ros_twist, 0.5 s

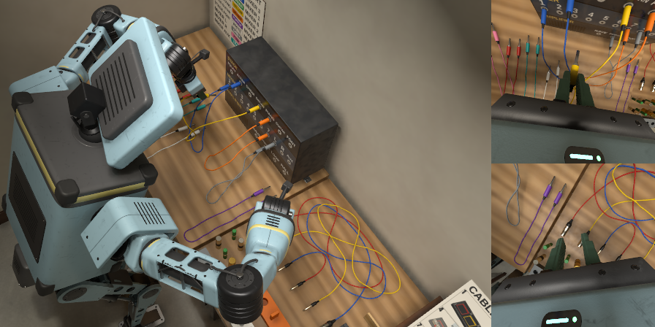R 474 -306 175, 26 27 -93, 70 -71 -1, 30. L 486 154 276, 38 -2 -93, -6 -100 0, 12. Base. Camera -11 -792 1519, 32 43 -84, 84 -53 5

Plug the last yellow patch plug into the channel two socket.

right_twist: {linear: {x: 0.000, y: 0.000, z: 0.000}, angular: {x: 0.00, y: 0.00, z: 0.00}}
right_gripper: {position: 0.030}
left_twist: {linear: {x: 0.028, y: 0.088, z: -0.200}, angular: {x: 0.00, y: -0.70, z: 0.11}}
left_gripper: {position: 0.000}
cmd_vel: {linear: {x: 0.000, y: 0.000}, angular: {z: 0.000}}
